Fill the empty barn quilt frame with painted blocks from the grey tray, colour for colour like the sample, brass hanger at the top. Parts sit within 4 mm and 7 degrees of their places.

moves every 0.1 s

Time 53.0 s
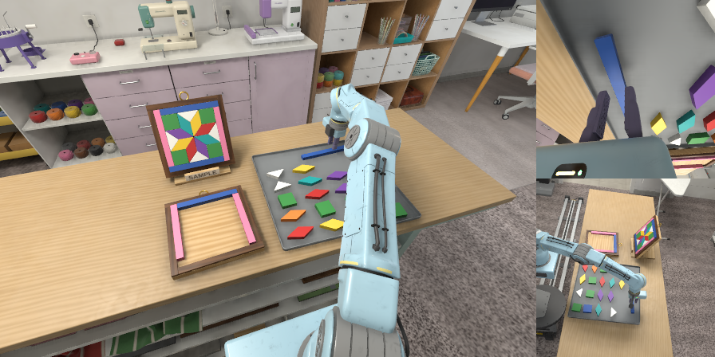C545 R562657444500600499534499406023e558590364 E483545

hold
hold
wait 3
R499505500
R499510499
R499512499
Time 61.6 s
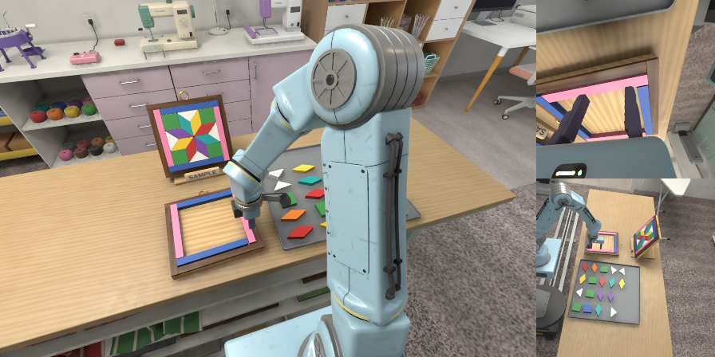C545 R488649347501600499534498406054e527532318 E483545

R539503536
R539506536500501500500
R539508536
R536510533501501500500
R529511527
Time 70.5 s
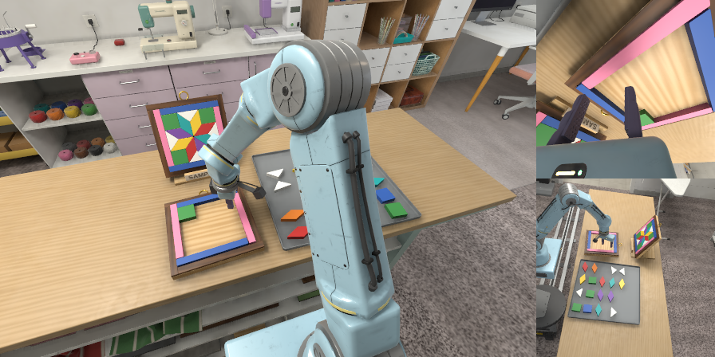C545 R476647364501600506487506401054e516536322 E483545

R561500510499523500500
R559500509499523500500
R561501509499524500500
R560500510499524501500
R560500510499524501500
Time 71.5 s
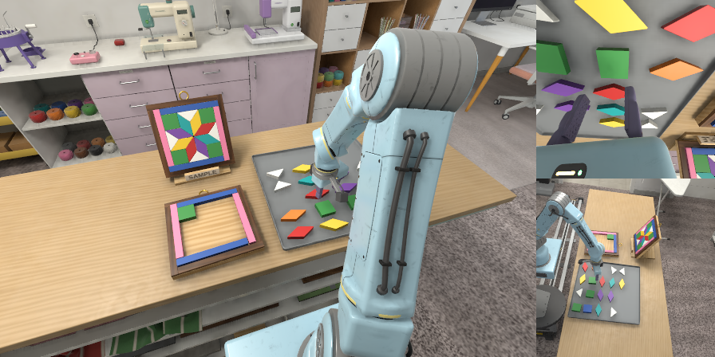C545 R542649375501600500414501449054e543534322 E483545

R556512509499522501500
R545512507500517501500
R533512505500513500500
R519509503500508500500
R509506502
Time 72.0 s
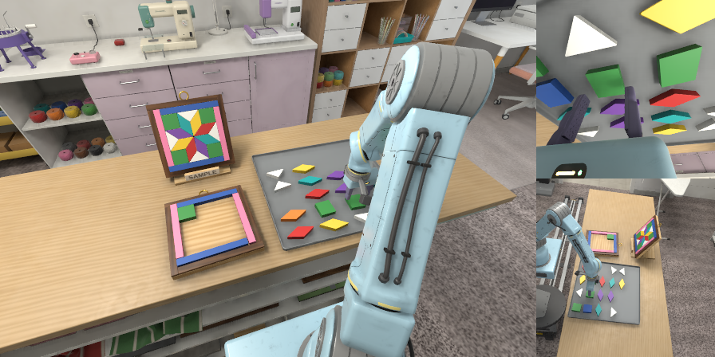C545 R563655378500600499403499476054e554540328 E483545

R502503501
R500501500500500499500
hold
hold
hold
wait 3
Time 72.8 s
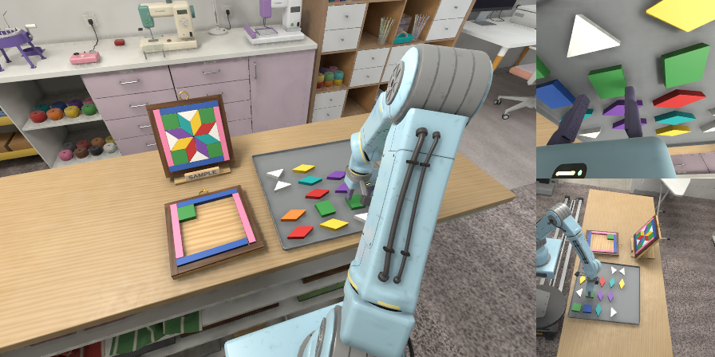C545 R564656379500600499403500477054e554540328 E483545

R500505500
R499510499500500501500
R499512499
R500510500
R500507500
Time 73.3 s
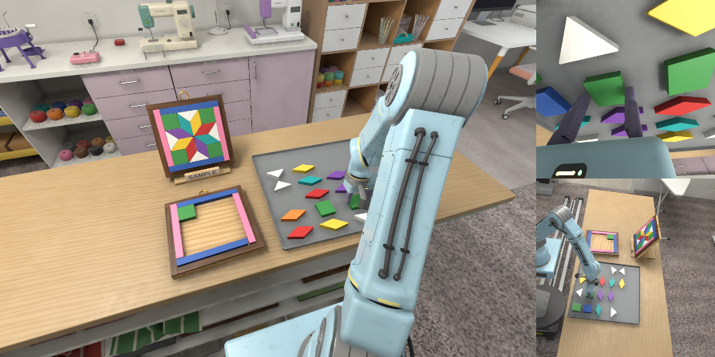C545 R564660378499600499403499476054e555542331 E483545

R500504500
hold
hold
R500500500500501500488
hold
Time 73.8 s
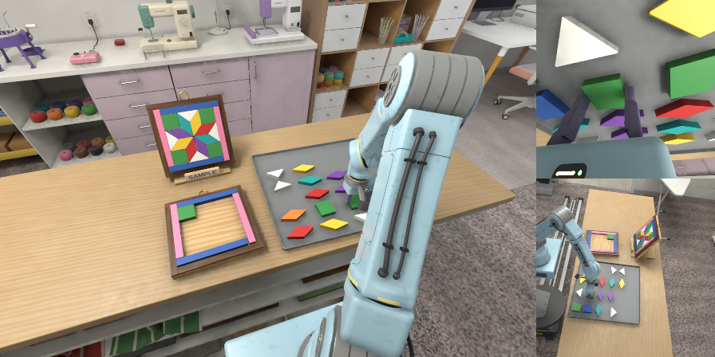C545 R564661378499600499403499477054e555543332 E483545

hold
hold
hold
hold
R500500500500499500490
hold
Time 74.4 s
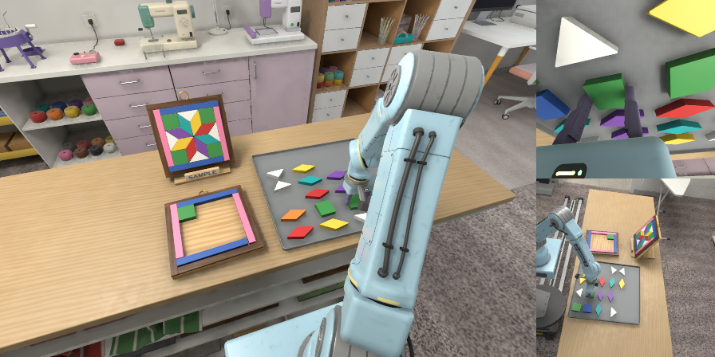C545 R564661378499600499403499477048e555543332 E483545

hold
hold
hold
R500491500
R499482500
R495476500
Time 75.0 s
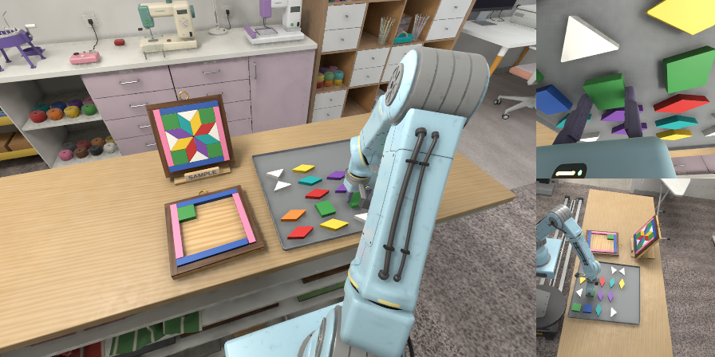C545 R563657378500600499403499477048e555541329 E483545

R489473500
R475475499500499499500
R461480498
R447487497500498498500
R440494496500497498500
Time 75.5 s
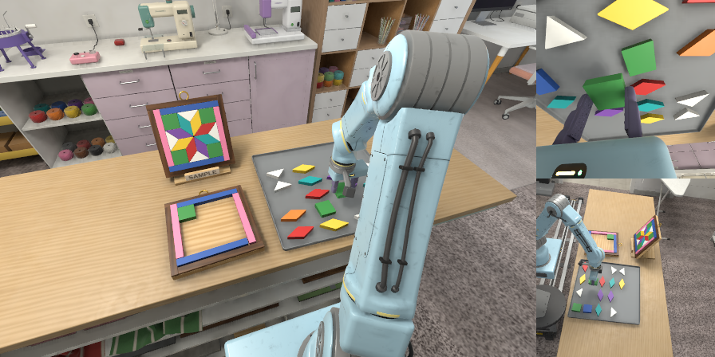C545 R547646377502600499403501475048e544534322 E483545

R436499497500497498500
R436500497501498499500
R436500496501498499500
R436499497500498498500
R435500498500497498500
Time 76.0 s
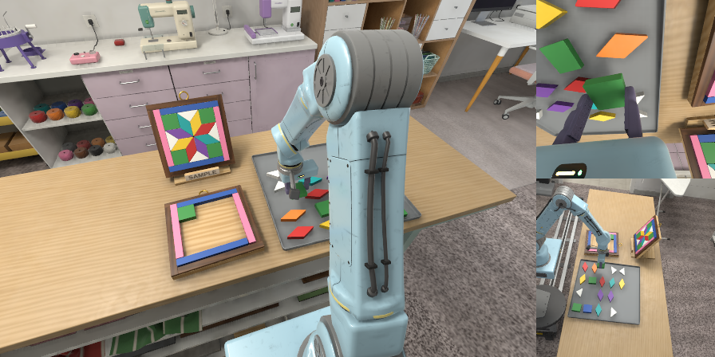C545 R512645375506600500405505471048e526534321 E483545

R436501497501497499500
R436503496501498499500
R436505496500498498500
R438507497500497498500
R441508498501498499500
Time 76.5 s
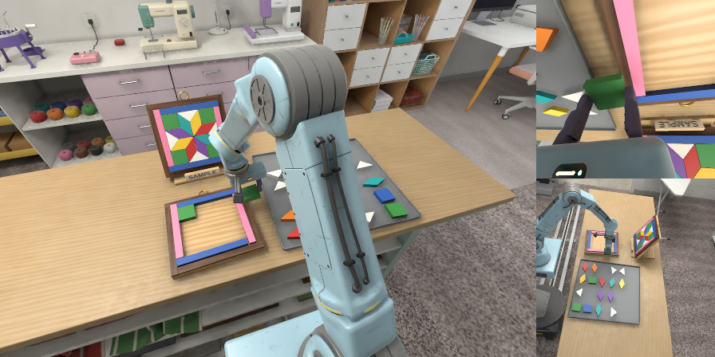C545 R477647373509600501406509466048e507540323 E483545

R452509498501498499500
R465509498
R480507499
R491504499
R498501500
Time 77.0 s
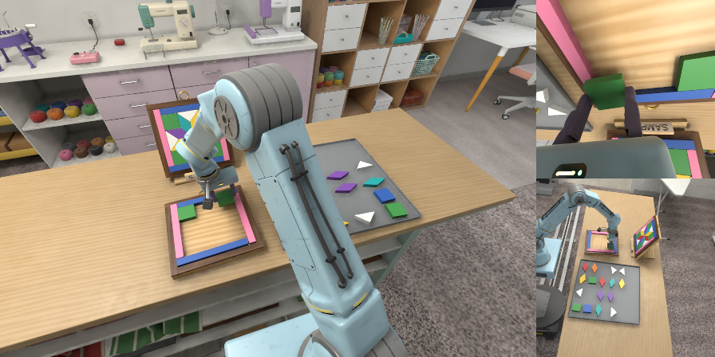C545 R461651372510599503407511464048e496545325 E483545

hold
hold
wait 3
R501503499
R501506499
R500508499
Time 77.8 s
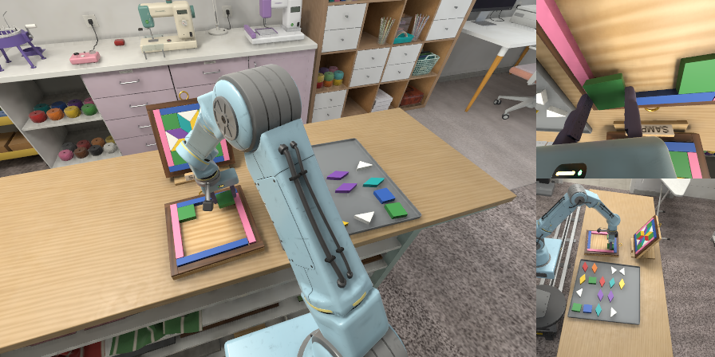C545 R461653372510599503407510464048e496546325 E483545

R500509500
R500509501
R501507502
R500505501
R500503501
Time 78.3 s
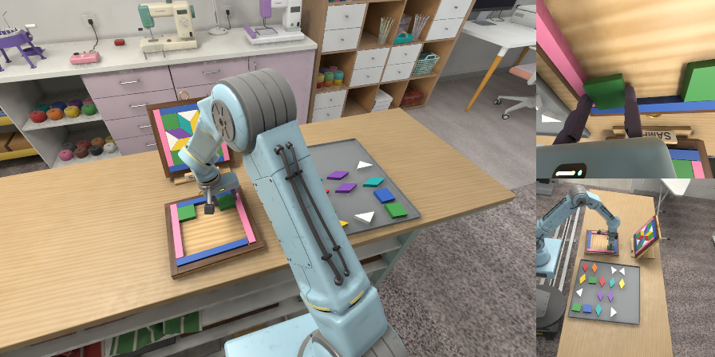C545 R461657372510599503407510464048e494548327 E483545

hold
hold
R500500500500500500510
R500500500500500500506
hold
hold
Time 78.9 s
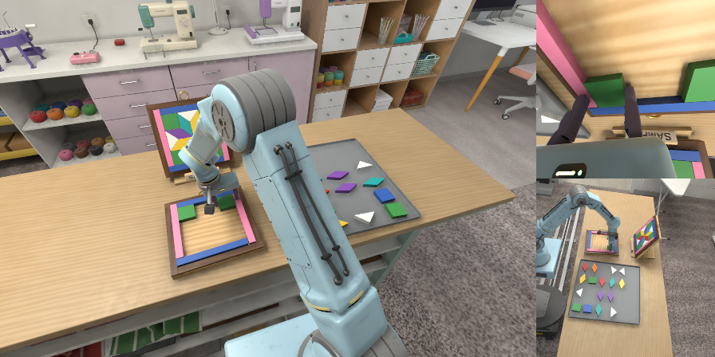C545 R461657372510599503407510464054e494548327 E483545

hold
hold
R500494500
R500488499
R503486499
R509486500
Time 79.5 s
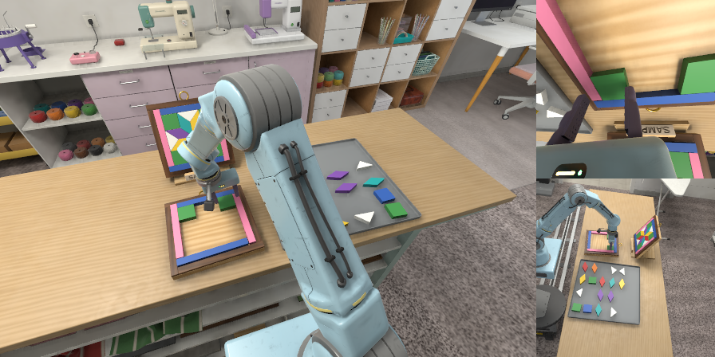C545 R462652372510599503407510464054e496546325 E483545

R522488500
R535490499500501501500
R545494499499501502500
R552498499499500502500
R555500498499500502500
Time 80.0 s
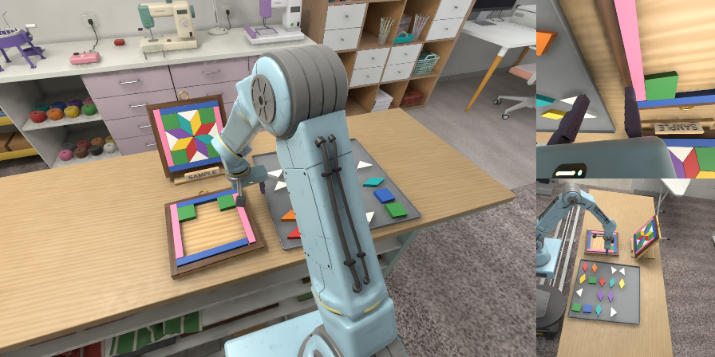C545 R484649372507600501407507465054e509539323 E483545

R556500498499501502500
R556500498499501502500
R555501498500500502500
R555503498500500502500
R554506499499500502500e534498502
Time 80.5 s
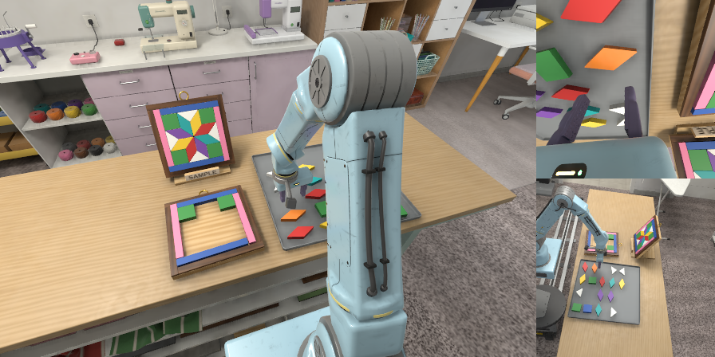C545 R515650371503600500406503466054e526534321 E483545

R554509499499501502500
R551510498
R542510499499500501500
R531510499499500501500
R518508500
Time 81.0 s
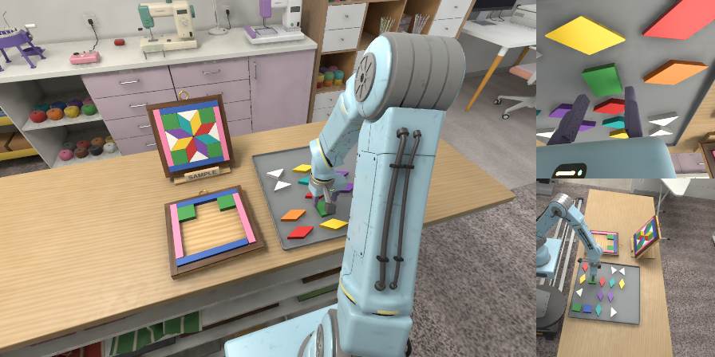C545 R537655370500600499406499467054e541536324 E483545

R508505500
hold
hold
hold
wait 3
R500505500
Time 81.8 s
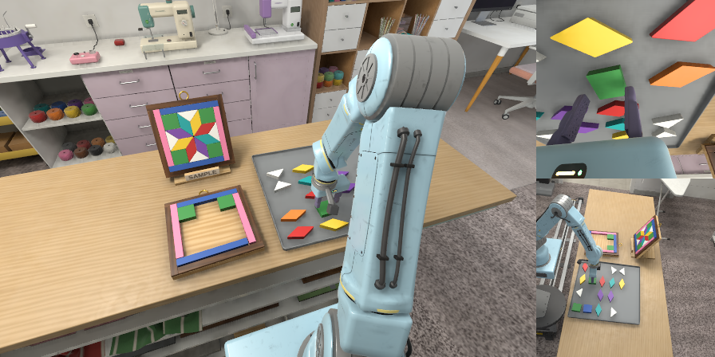C545 R538656371500600499406499467054e542536325 E483545

R501510500
R501512500
R500509500
R499506500
R500504500
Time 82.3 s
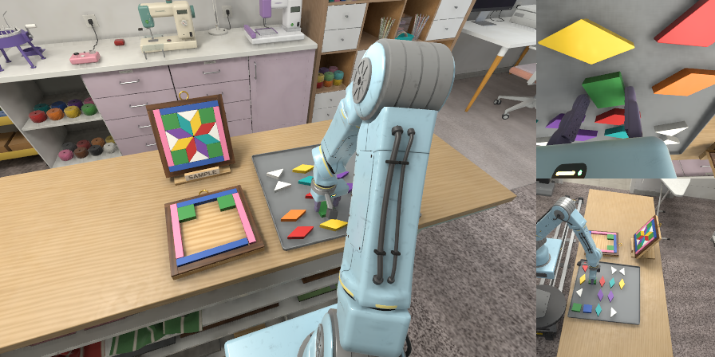C545 R538661371500600499406499467054e542539329 E483545

hold
R500500500
R500500500500500500488
hold
R500500500
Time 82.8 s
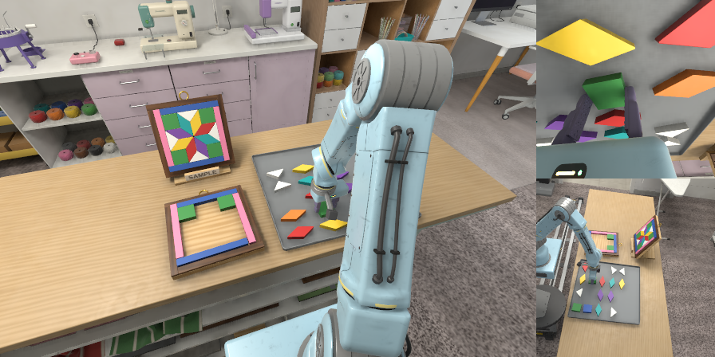C545 R538661371500600499406499467049e542539329 E483545

hold
hold
hold
R500491500500500500490
R499483500
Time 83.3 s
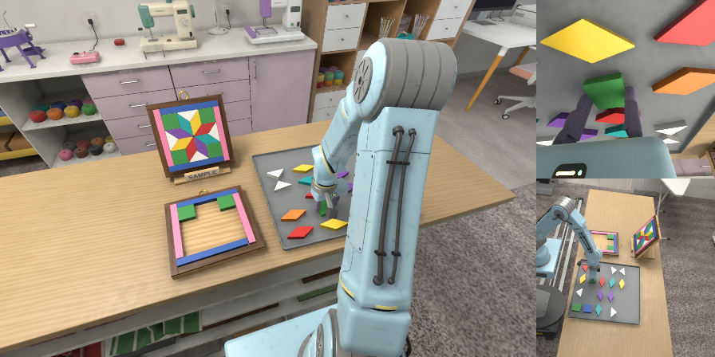C545 R538658371500600499406500467048e542538328 E483545

R496477498
R490475496
R478477491500499499500
R464482486500499498500
R453489483501500498500
